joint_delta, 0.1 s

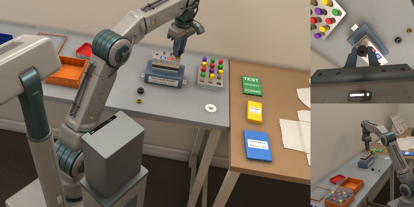R joints 80 28 -14 61 6 92 92, 81 -555 154, -1 1 -100, 6 100 0, 25. Torso joints 307. Base. Camera -530 354 931, 43 -56 -70, -73 -67 9

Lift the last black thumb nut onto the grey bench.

R531498549496480503207494 B500500500
